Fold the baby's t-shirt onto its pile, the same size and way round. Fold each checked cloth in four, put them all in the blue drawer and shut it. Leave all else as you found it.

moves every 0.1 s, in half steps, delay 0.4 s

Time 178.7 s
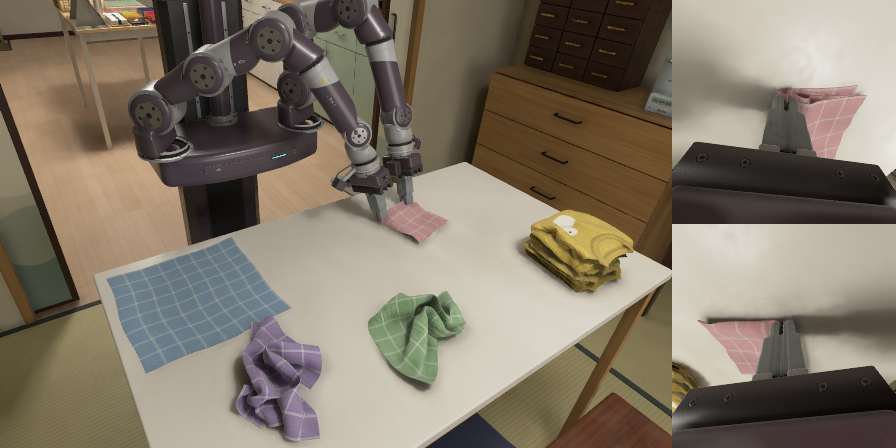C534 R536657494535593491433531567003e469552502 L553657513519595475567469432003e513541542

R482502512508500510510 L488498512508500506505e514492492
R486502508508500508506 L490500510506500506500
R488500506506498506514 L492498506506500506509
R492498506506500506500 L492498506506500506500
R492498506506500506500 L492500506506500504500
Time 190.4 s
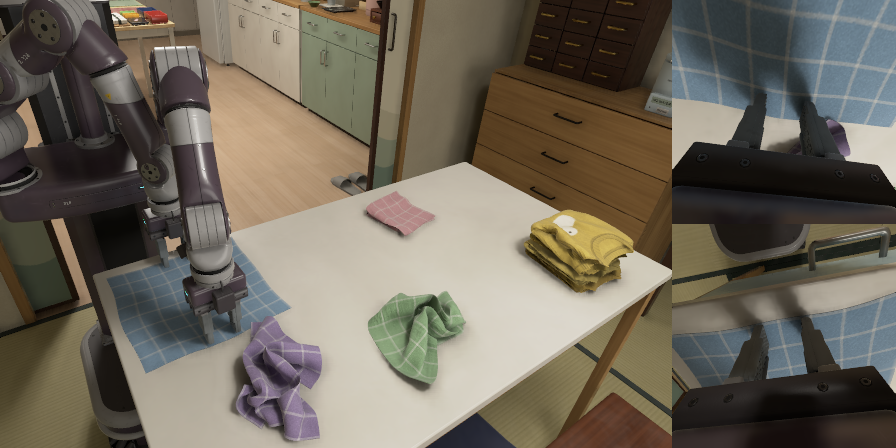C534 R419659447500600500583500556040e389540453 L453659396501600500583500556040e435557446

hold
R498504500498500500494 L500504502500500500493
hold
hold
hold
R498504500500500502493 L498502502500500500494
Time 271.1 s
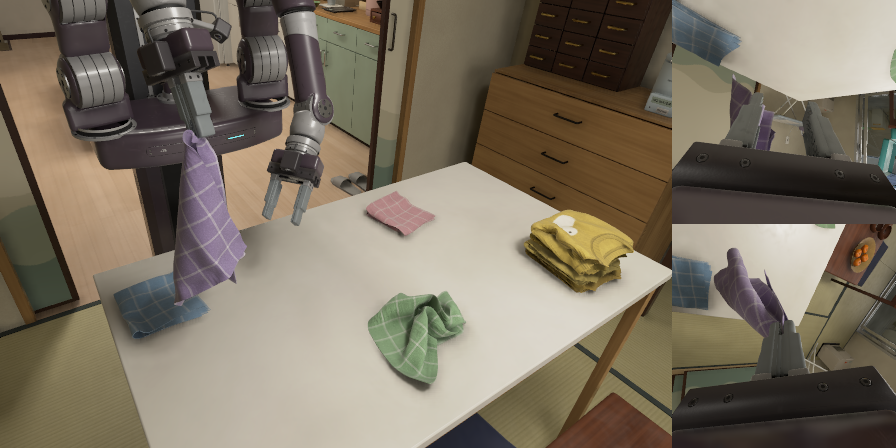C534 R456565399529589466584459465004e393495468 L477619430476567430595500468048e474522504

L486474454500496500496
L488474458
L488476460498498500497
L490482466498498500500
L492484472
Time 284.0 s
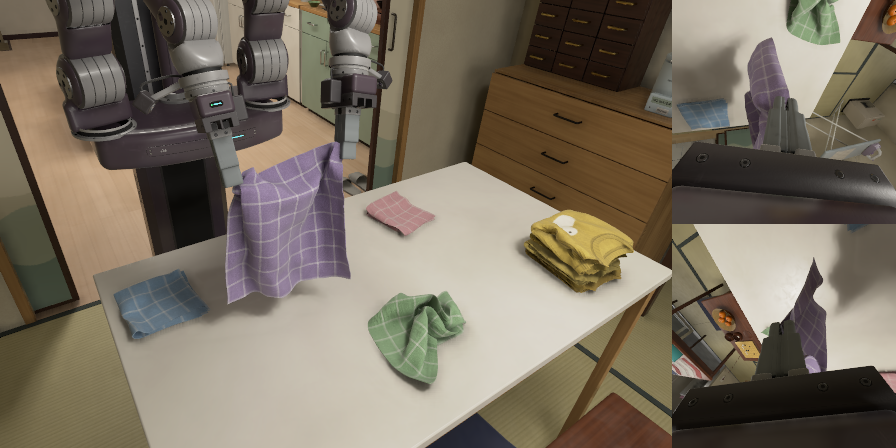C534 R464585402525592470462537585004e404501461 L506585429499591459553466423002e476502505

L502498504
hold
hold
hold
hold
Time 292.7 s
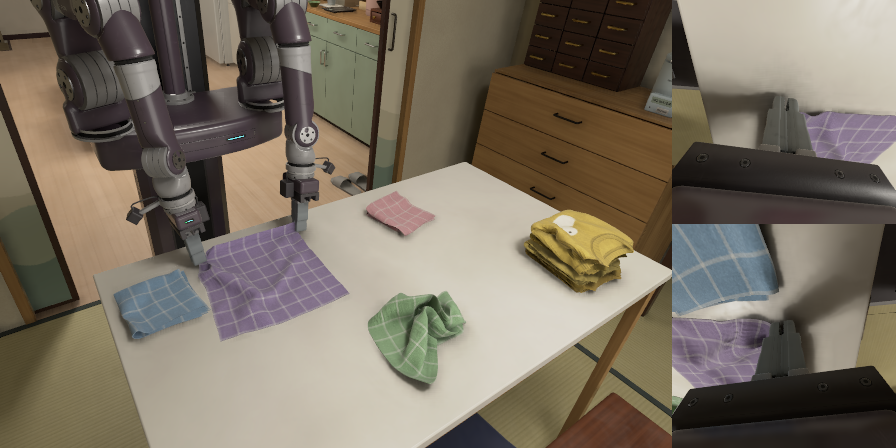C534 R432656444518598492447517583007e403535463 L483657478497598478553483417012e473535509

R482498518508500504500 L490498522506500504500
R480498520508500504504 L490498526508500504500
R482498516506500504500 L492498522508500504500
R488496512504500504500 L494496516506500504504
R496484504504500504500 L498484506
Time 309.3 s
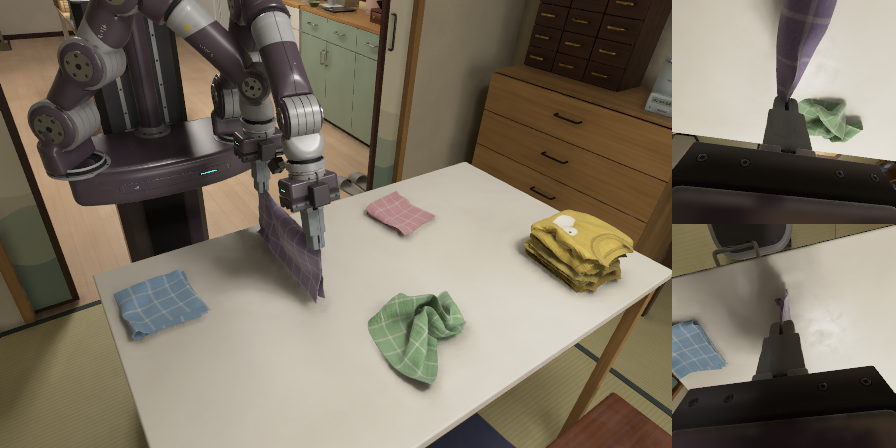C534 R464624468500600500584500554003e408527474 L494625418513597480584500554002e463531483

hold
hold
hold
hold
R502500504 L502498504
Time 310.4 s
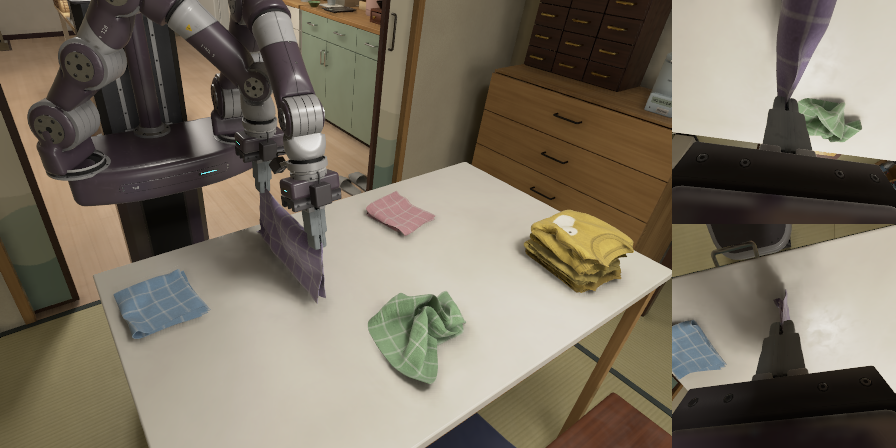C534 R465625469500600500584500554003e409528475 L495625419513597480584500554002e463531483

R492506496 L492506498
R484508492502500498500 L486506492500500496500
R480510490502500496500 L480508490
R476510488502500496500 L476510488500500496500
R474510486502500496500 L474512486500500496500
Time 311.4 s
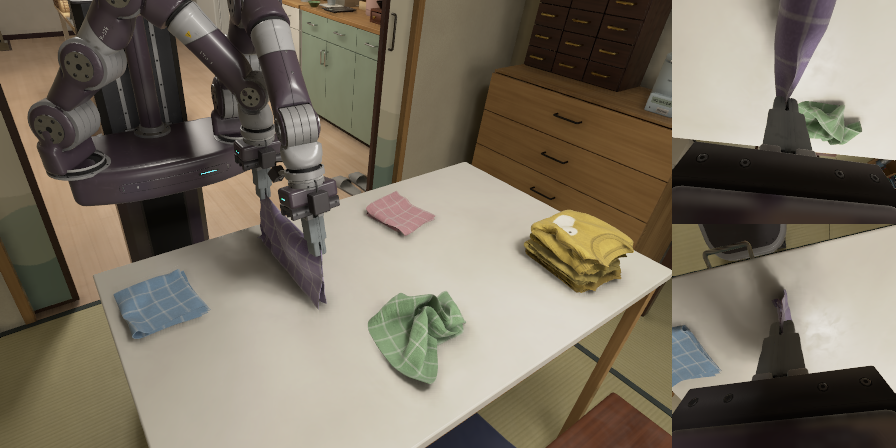C534 R464629468503600502584496554003e409528474 L494629419516597480584497554002e463532481

R476510488502500496500 L476510486
R476512486502500496500 L476510486502500496500
R476512486502500496500 L476512486502502496500
R476514486504500496500 L476516486502500494500
R476518486504500494500 L474518486502500494500
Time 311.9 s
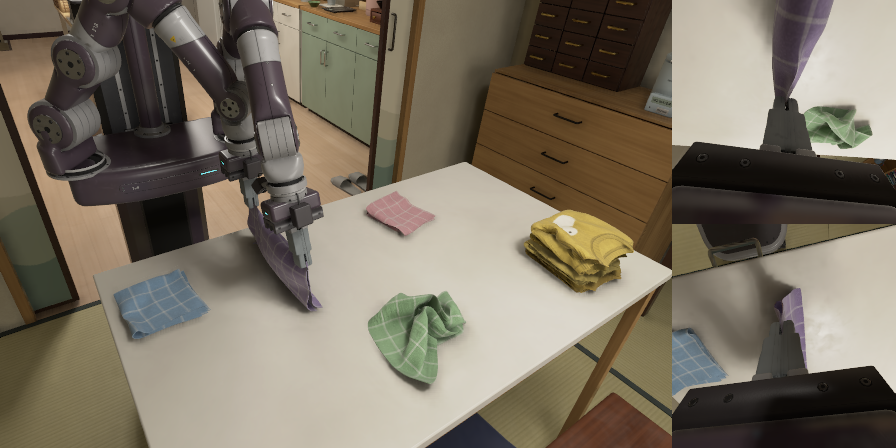C534 R458633464506600504584493554003e406526471 L488633415520596482584493554002e459535477

R474522486504500494500 L474522486502500494500
R474524486504500494500 L474522486502500492500
R474524486504500492500 L474524486504500492500
R474524488504500492500 L474526486504500492500
R476524488504500492500 L474526486504502492500
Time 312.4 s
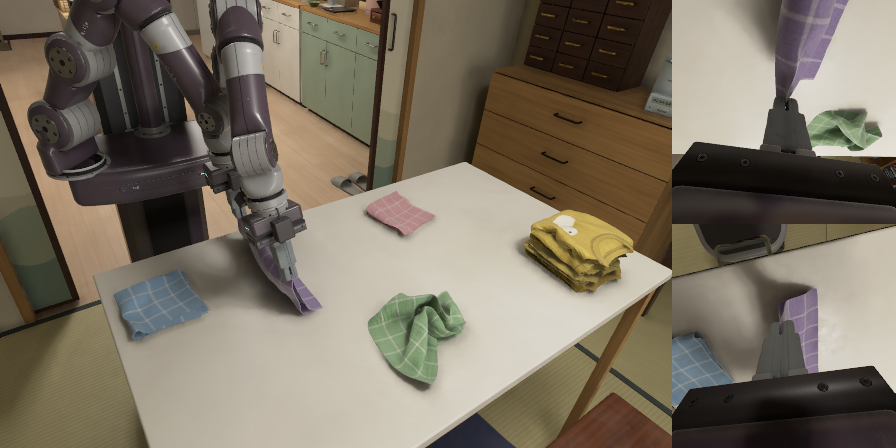C534 R452637460511599507584487553003e404526468 L482637411524596485584488553002e455539472

R476524486506500492500 L474524486502502492500
R476524486506500492500 L476522486502500492500
R476522486504500492500 L476522486504500492500
R476522486504500490500 L474524486504500490500
R476524486504500490500 L474524486504500490500
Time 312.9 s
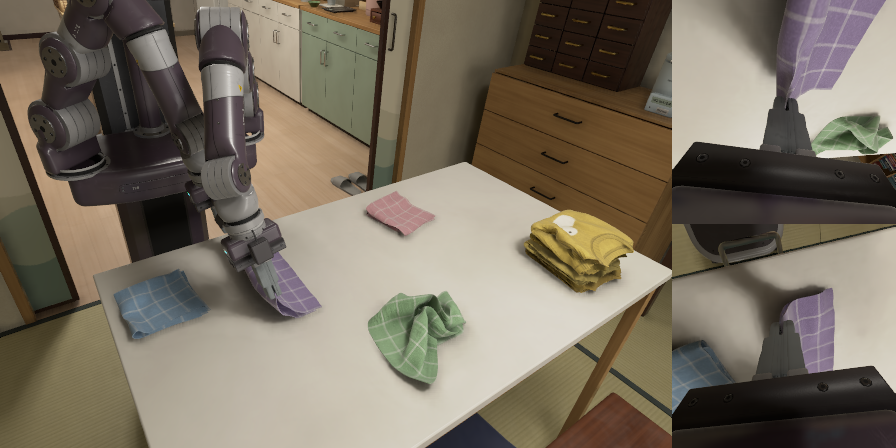C534 R445645456518598511582479553003e404528461 L475645406532594488583479552002e449547464

R476524486504500490500 L474524486504502490500
R476522486506500490500 L476522488504502490500
R480520488504500492500e492520472 L478520488504500492500
R484516490504500494500e496516474 L480516490504500494500
R486510494502500496500e498510482 L488512494502500496500
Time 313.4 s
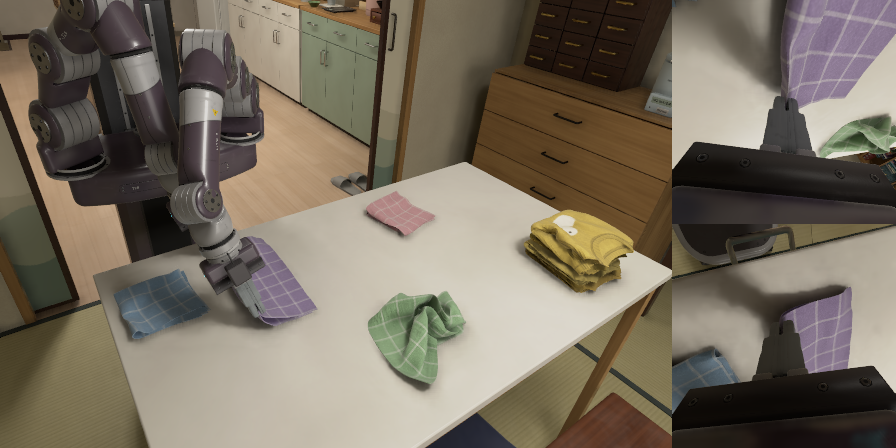C534 R439651452525596515581471551003e403531455 L469651402539592491580471552002e444554459

R490506498502500496500e498508486 L492506496500500496500
Re500506492
R500500502
hold
hold
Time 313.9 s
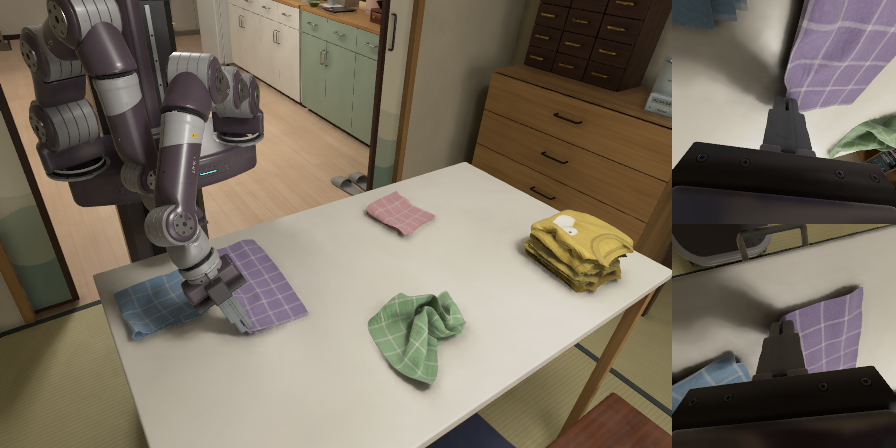C534 R433656448531593519579463550003e400536449 L463657399545589495578463550002e439562455

hold
hold
R498498500500500502510 L498498502500500502510
R496498500498500502514 L496498500500500502514
R494498498496500504500 L494496498498500504500
R490496496496500504500 L490496496496500504500
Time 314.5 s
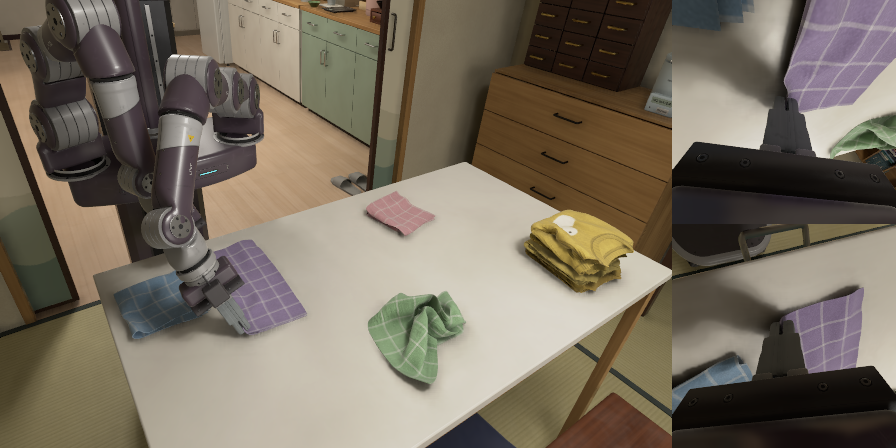C534 R433657448532593520578462550003e400536448 L463657398546589494578463550002e438563455

R486494496496500506500 L488494494496500506500
R484494496496500508504 L484494492496500508504
R480494494494500510500 L484492490494500508500
R476494496494500510500 L482492490492500510500
R478492498492500512500 L482490492492500512500
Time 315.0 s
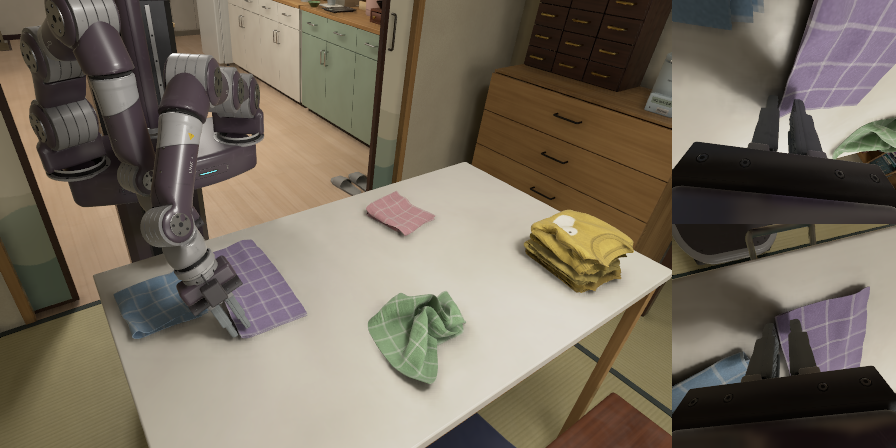C534 R431656447529594518579466550017e400536448 L461657397543590493579466551016e438562455

R484488498492500514504 L488486494492500512504
R492478500492498516500 L494476496490500514500
R496470500490498516500 L496466498490500516500
R498464502490500516500 L498460500490500516500
R498462500490500514503 L500458502490502514503
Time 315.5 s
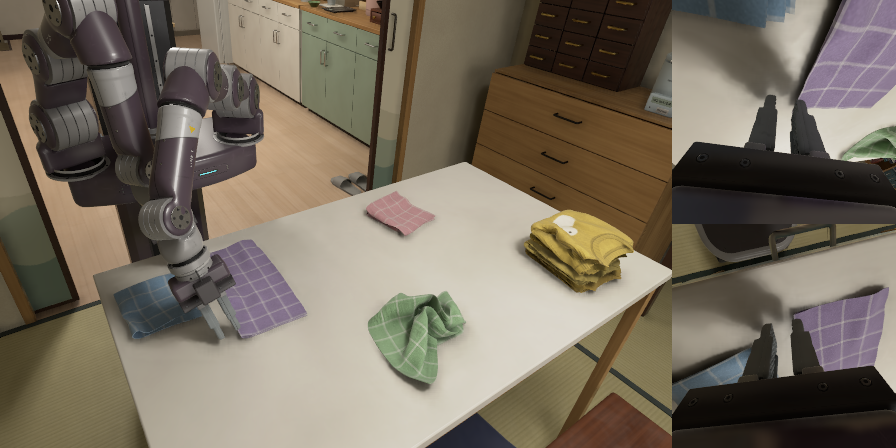C534 R425654445518598512582478552025e400531450 L456654394534593487582478553024e439559457

R496468498492498510500 L502466506494502510500
R498478498494496506500 L506476508498504506500
R500482498496492504500 L514480510500508504500
R502484498498488504503 L520482516500514504503
R502486498498484504500 L526482522500518506500
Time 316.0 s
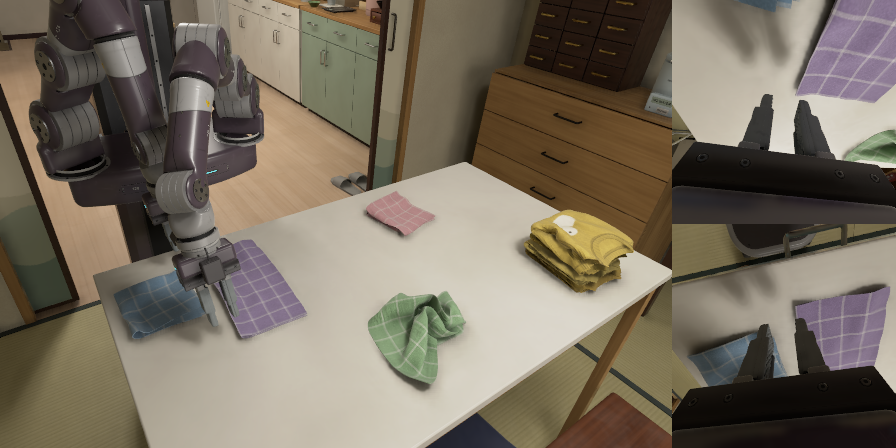C534 R425646445507600504584492554028e398525457 L456646394522595479584493553027e442551461

R502486498496480502500 L530484526502520504500
R502488498496476502500 L532486528504524504500
R502488496498472500500 L534486530504526504500
R504490494498470500500 L534486530504528504500
R504490494498470500503 L534488532506530502503
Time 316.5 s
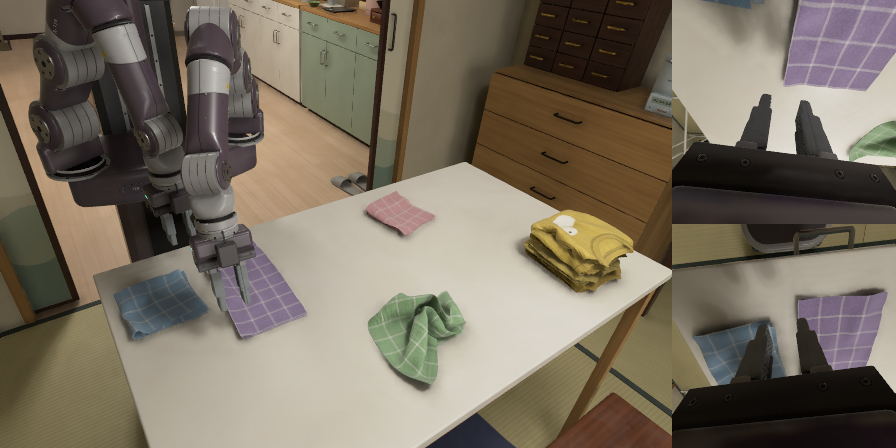C534 R425641444503600502577497563031e395523460 L461641398514596476590497543030e447544466

R504492496498470500500 L534490532506532502500
R504492494498470500500 L532492532506532502500
R506494494498470500500 L528492530506530500500
R506494492498468498503 L526494526506530500503
R506496492498470498500 L520496524504530500500
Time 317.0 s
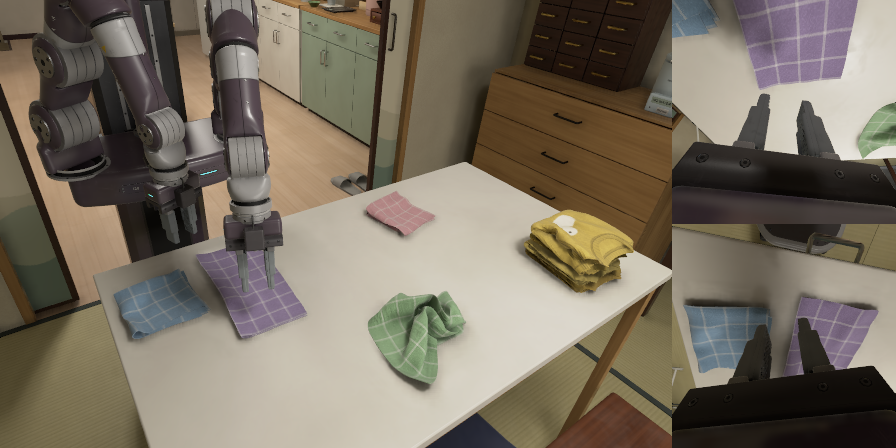C534 R426639442502600500557499582034e394522461 L470638406505597478598499518033e454540471

R506498492500472498500 L514496522504528498500
R508500492500472498500 L508498520504528498500
R512500490500472498500 L502500520504530498500
R518500486500470498500 L496502524504530498500
R520502482498468498504 L494504530504532498504
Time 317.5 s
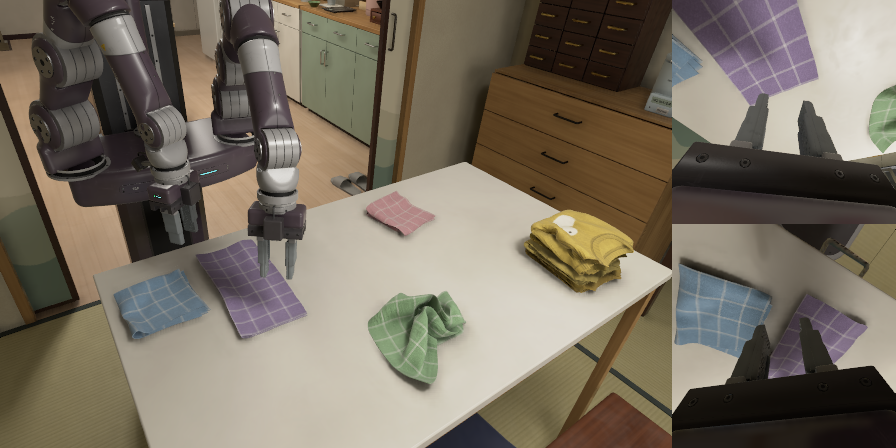C534 R428638440503600499531500595037e394522460 L477636413498598481599500489036e460538474

R524504478498466498500 L492506534504534498500
R528506476500464496500 L488508538504536498500
R530508474500464496500 L486508538504536498500
R530506474500466498500 L484508538504534498500
R530506474500466498500 L484508540504534498500
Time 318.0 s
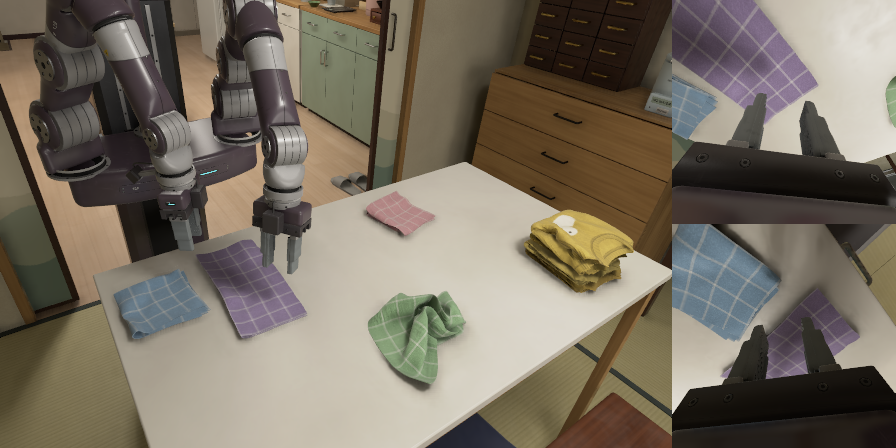C534 R433638436505600500502500600041e396524458 L477637419494599486592500460040e462536476

R530506474500468496503 L484508540504534498503
R528506476500470496500 L486508536504530498500
R526506480500472498500 L486508534502526498500
R522506482500478498500 L486506528502522498500
R518504484500482498500 L488504524502520498500
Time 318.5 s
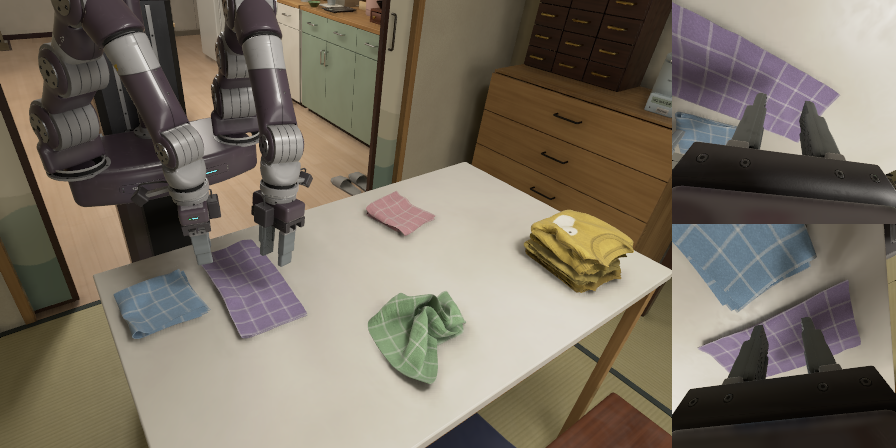C534 R441641428506600503469500595041e401529452 L474640430492599491573500432042e461534479

R512502490500486498500 L492504518502514498500
R506500494500492498500 L494502512500508500500
R504500496500496498500
hold
hold
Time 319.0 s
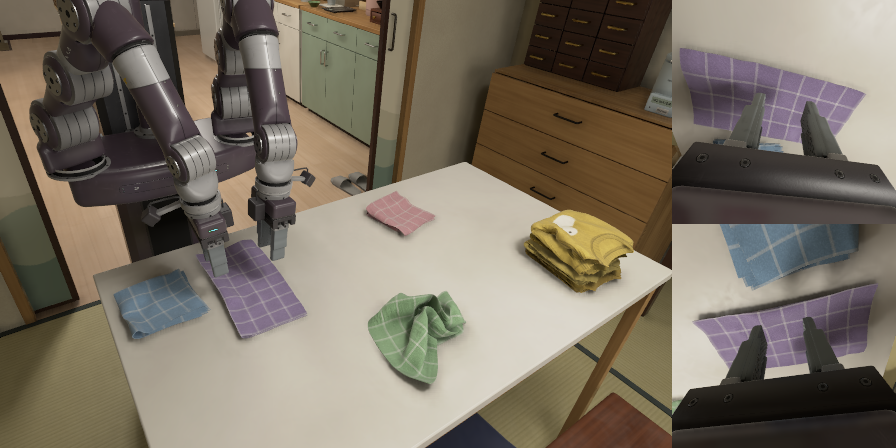C534 R448642423507600505449500586044e405533448 L471642437493600495556500417043e460532481

hold
R498506502 L498506500
R498514502 L498514500
R498524502 L498524500
R500532502500500500503 L498532500500500500503
R500538502 L498538500
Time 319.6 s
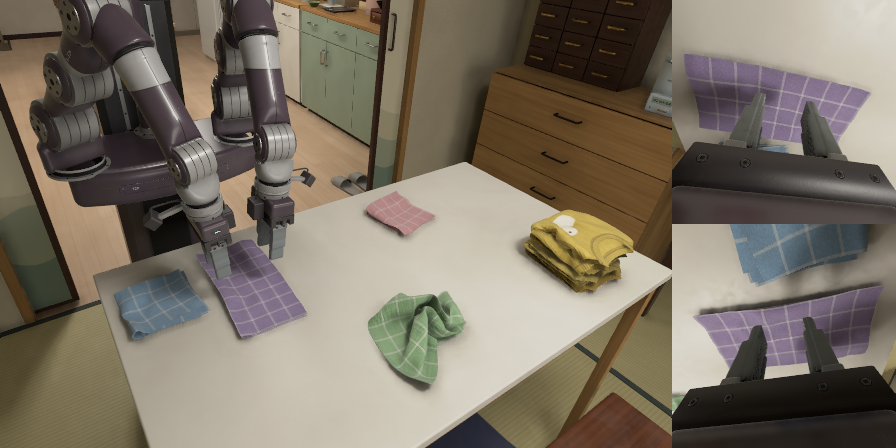C534 R449643422508600505446500584044e406535447 L470643438492600495554500416043e460532481

R498540502 L496540500
R498534502 L496534500
R500528502 L498526500
R500520502 L498518502
R498514500 L498514502
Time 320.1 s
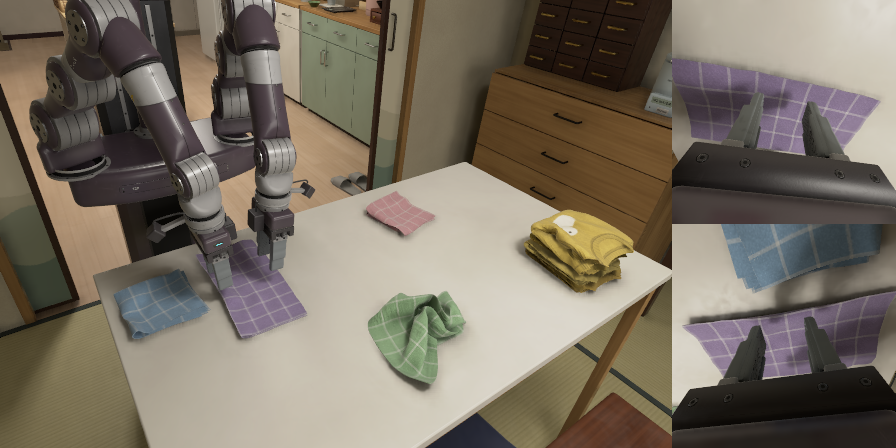C534 R449650422507600505446500584047e409539444 L470650438492600495554500416046e461536477

R498510500500500500497 L498512502
R498508502 L500510500
R498506502 L500506500500500498497
R500504502
hold
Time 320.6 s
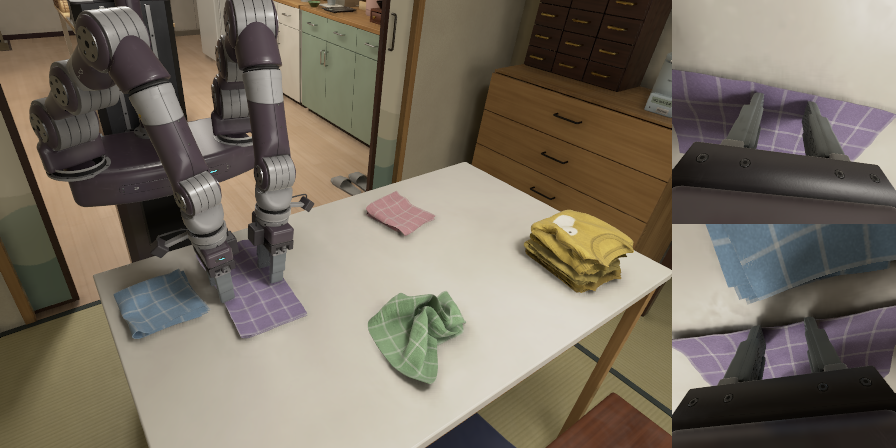C534 R449658422507600505446500584047e413543442 L470658438492600495554500416046e462541473

hold
R498502500500500500503
hold
L498504500500500500503
hold
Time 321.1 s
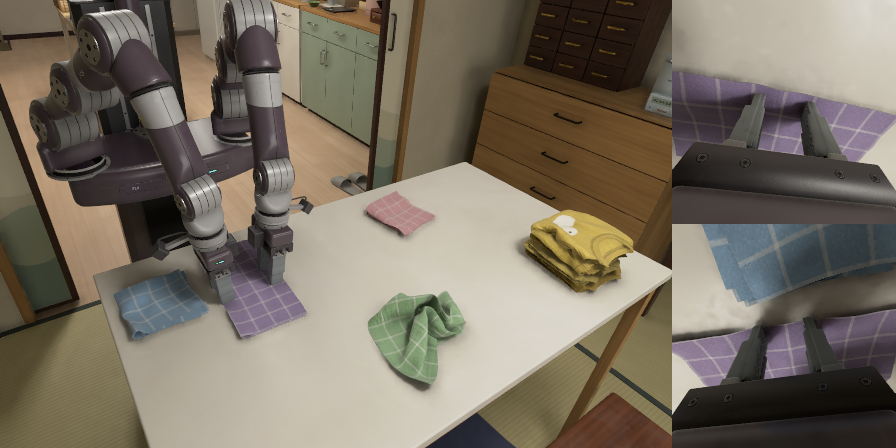C534 R449659422508600505446500584044e413544442 L470659438493600496554500416043e462541472

hold
L498504502498500500497
R498502502502500500492 L498504502498500500491
hold
hold
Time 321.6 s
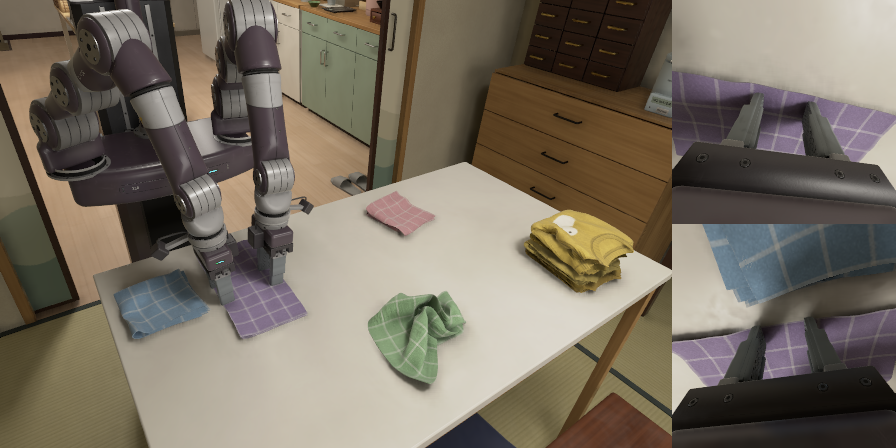C534 R449659422508600504446500584046e413544442 L470659438493600496554500416046e462542472

hold
R498502502500500502493 L500504500500500500493
hold
hold
hold
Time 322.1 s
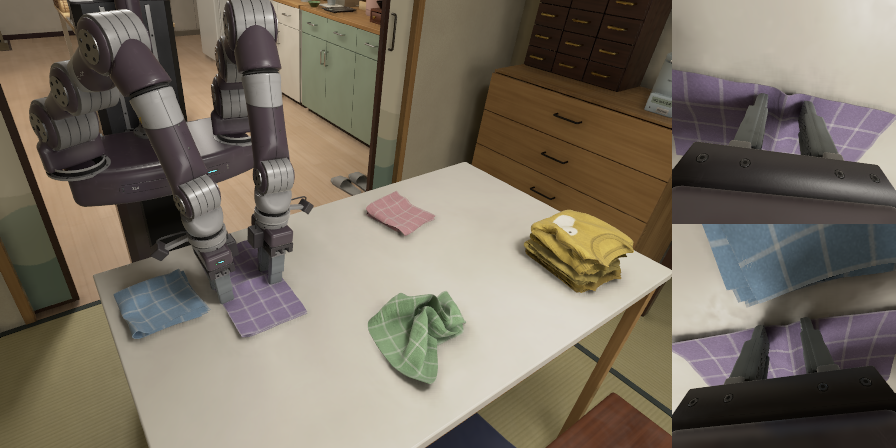C534 R449659422508600505446500584038e413544442 L470659438493600496554500416038e462541472

R498502502502500500492 L498504502498500500493
hold
hold
hold
R498502502500500500493 L498504502500500502492
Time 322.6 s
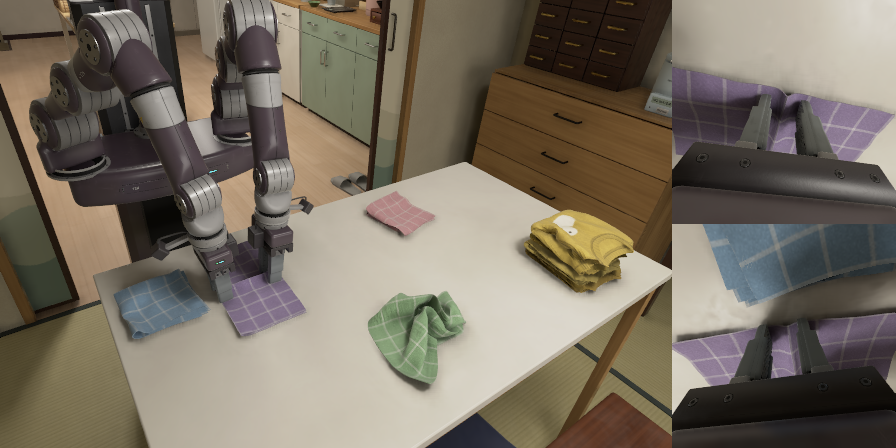C534 R449659422508600504446500584023e413544442 L470659438493600496554500416024e462541472

hold
hold
hold
R498502502500500502493 L498504502500500500493
hold
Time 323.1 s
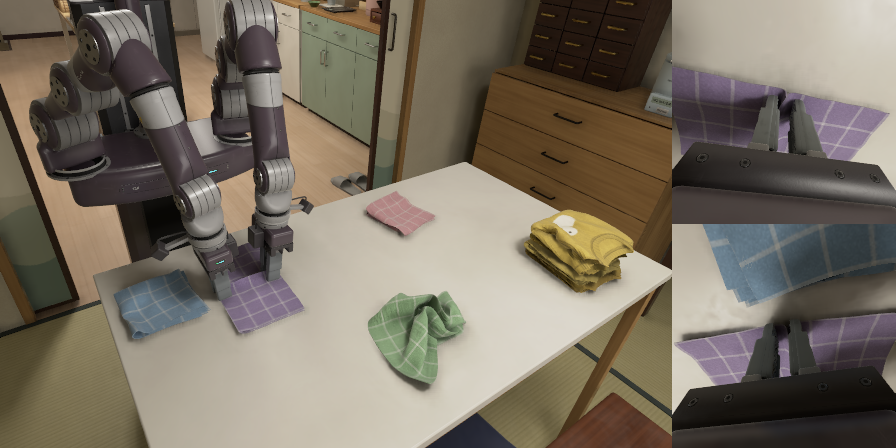C534 R449659422508600505446500584017e413544442 L470659438492600495554500416017e463541472

L498504502
hold
R498502502502500500497 L498504502500500500496
hold
hold
hold
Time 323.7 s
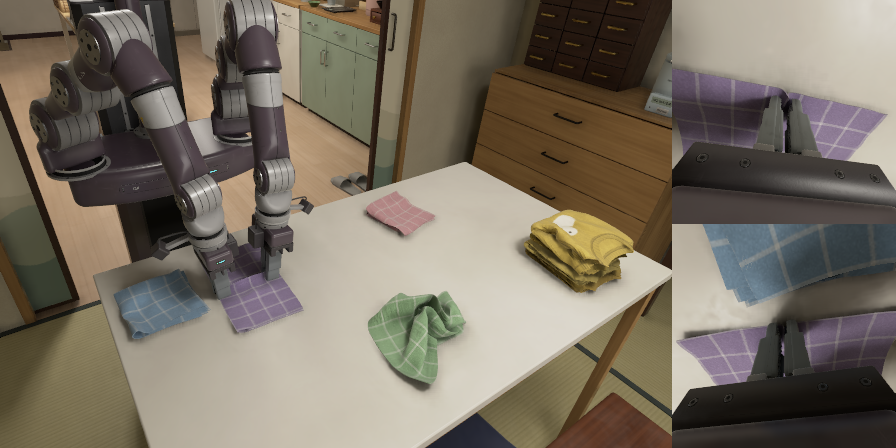C534 R449659422507600504446500584009e413544442 L470659437493600495554500416010e462541472

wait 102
R500496500 L500498500
R500486500498500498500 L500488500
R500472498 L500472498498502498500
R500458498496500498500 L500458498496500498500
R502448496496500498500 L500448496496500498500
R502442494496500498500 L502442494496500498500
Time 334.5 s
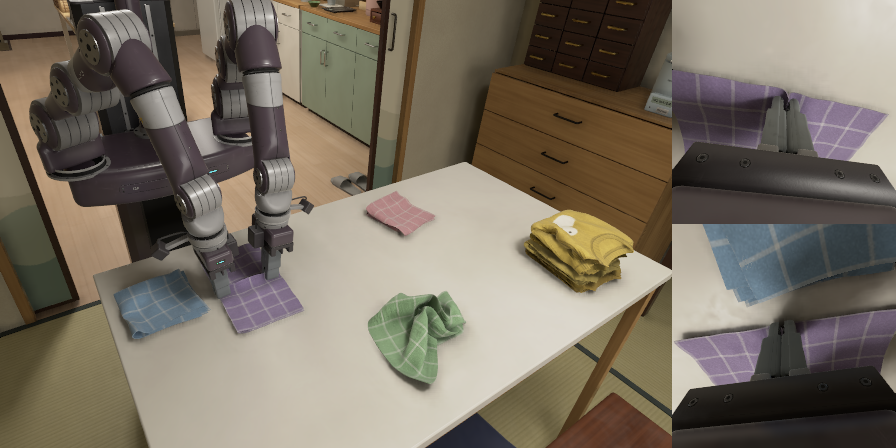C534 R449659422507600505446500584005e413544442 L470658437493600495554500416005e462541473

R504438492496500498500 L504438494496500496500
R504436494496500496500 L504436494496500496500
R502436494496500496500 L502438494496500498500
R502440494496500498500 L502440494496500498500
R504448494496500498500 L502446494496500498500
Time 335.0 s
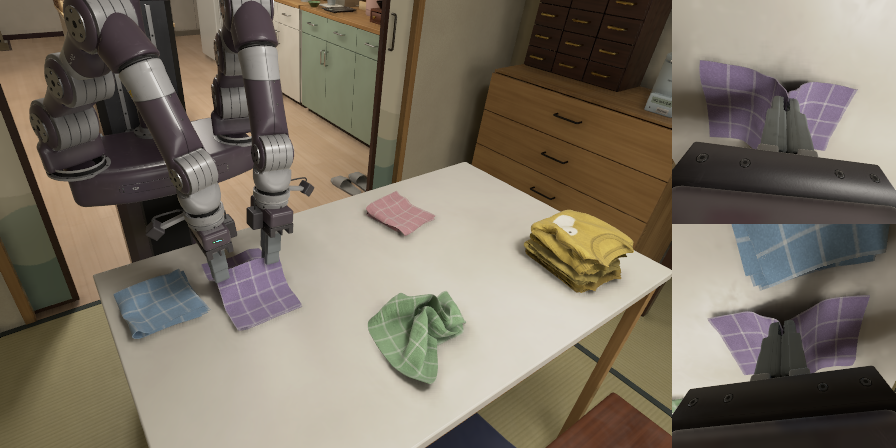C534 R450646420510600501446504584005e408537446 L471646436495599491554496416005e460534479

R502456496496500498500 L502456496496500498500
R500468498 L500468498498500498500
R500480500498500500500 L500478500
R500490500 L500490500
R500496500
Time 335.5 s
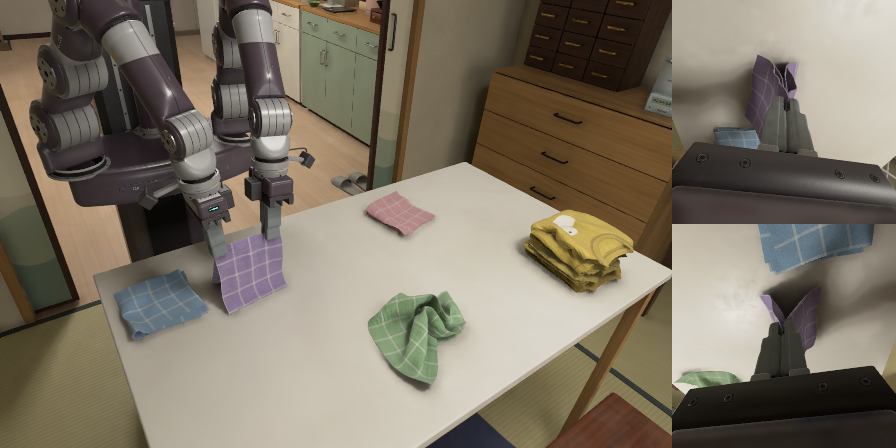C534 R451630419513599497446509584005e401529451 L471630434497599487554491416005e456526488

R500498500
hold
hold
hold
hold
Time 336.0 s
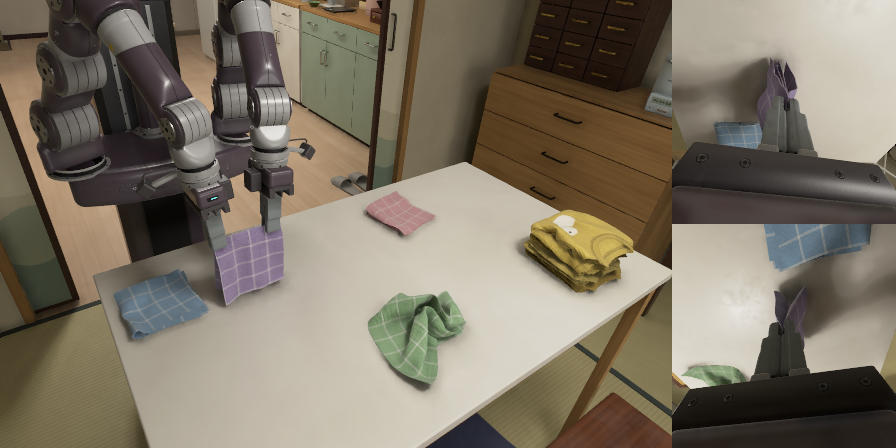C534 R451626418513599496446510584005e399527453 L472626434498599487554490416005e455524491

hold
hold
hold
hold
hold
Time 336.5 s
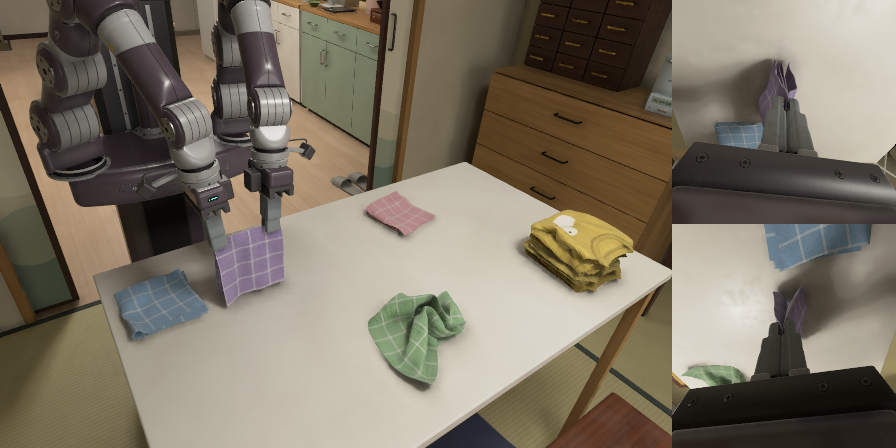C534 R451626418513599496446510584005e399527452 L472626434498599487554490416005e455524491

hold
hold
hold
hold
hold
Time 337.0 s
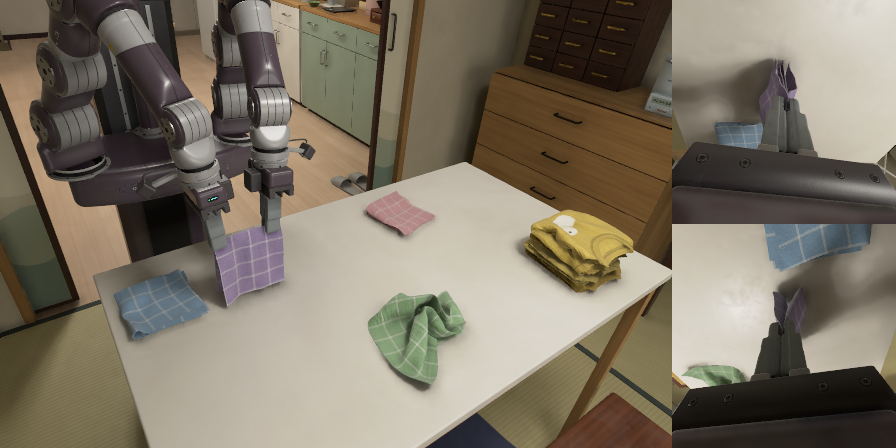C534 R451626418513599496446510584005e399527452 L472626434498599487554490416005e455524491

hold
hold
hold
hold
hold
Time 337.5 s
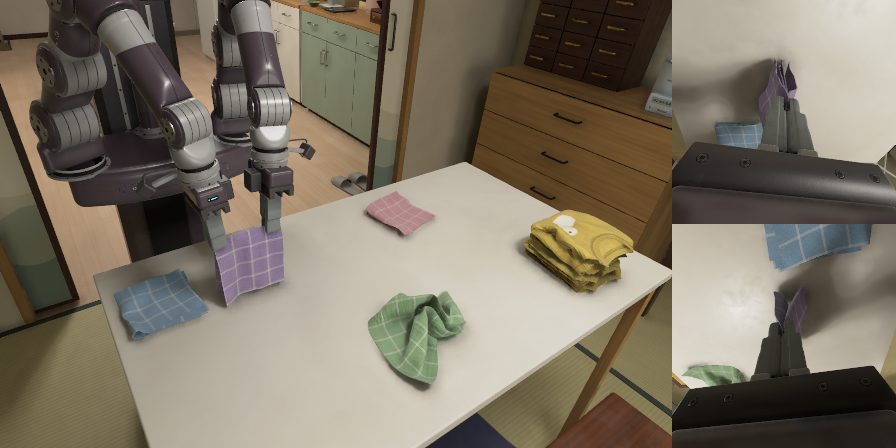C534 R451626418513599496446510584005e399527452 L472626434498599487554490416005e455524491

hold
hold
hold
hold
hold
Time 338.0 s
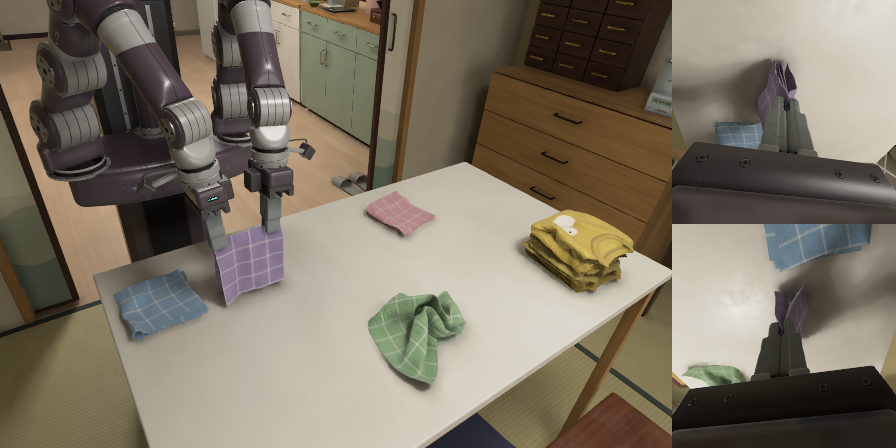C534 R451626418513599496446510584005e399527452 L472626434498599487554490416005e455524491

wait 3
R502498496498500498500 L502498494496500498500
R506496488496500496500 L506496488494500496500
R512496478492500494500 L512496480492500494500
R516496470490500492500 L516496470490500494500
R518496466488500490500 L518494464488500492500
R520494464488500490500 L520492464486500490500
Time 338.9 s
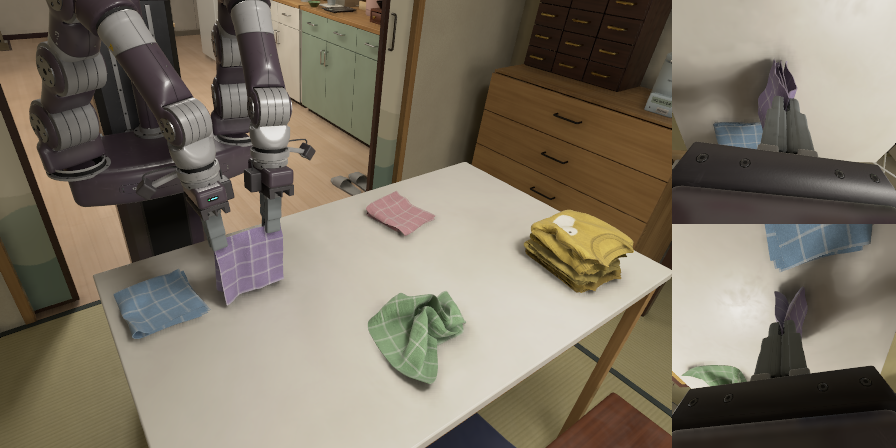C534 R451626418513599496446511584005e399527452 L472626433498599486554489416005e455524491

R520494464488500490500 L520492464486500490500
R518494468488500492500 L518494468488500492500
R512496476490500494500 L512496478490500494500
R508498486494500496500 L508496486
R500500500496500496500 L500500498496500498500
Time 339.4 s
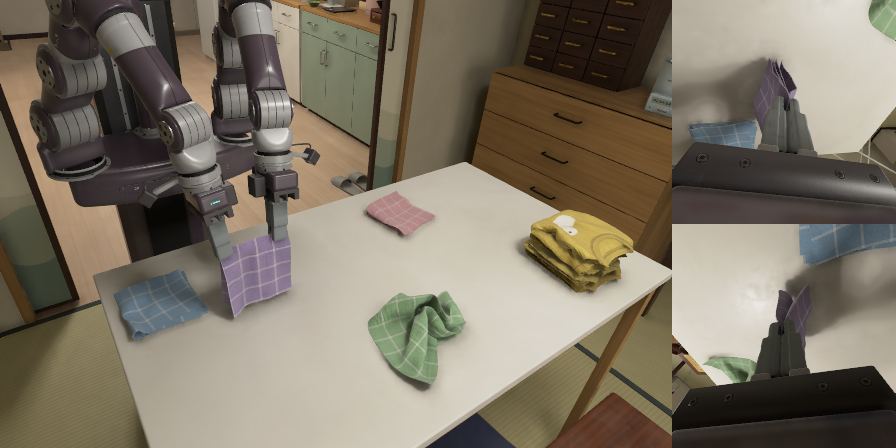C534 R456625409520597487448522582005e399528451 L477625425505597476552478418005e456526489

R492506512498500498500 L492506510
R486510520 L486510522
R482514526 L482514528
R480518530 L480518528
R480518530 L480518528
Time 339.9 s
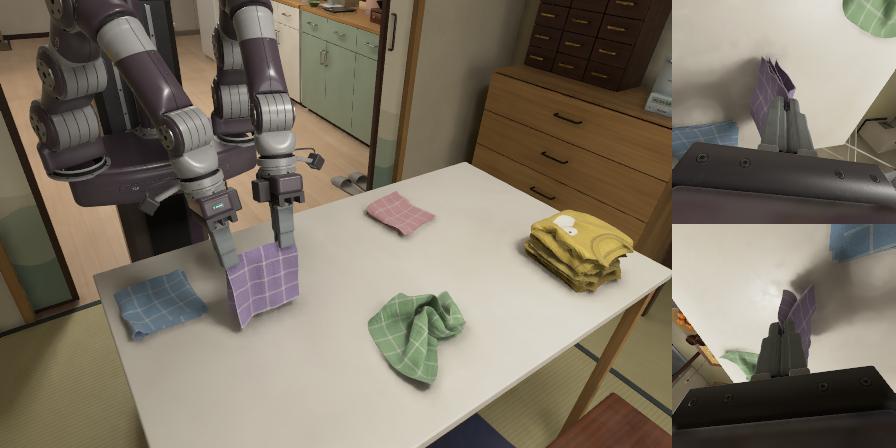C534 R459625404525595480449531580005e400529449 L480625419509595470551469420005e457527487

R482514528 L482516528
R484512524502500502500 L484514526502500502500
R484512524 L484512524
R482514526504500502500 L482512524504500502500
R482514526504500502500 L482514526
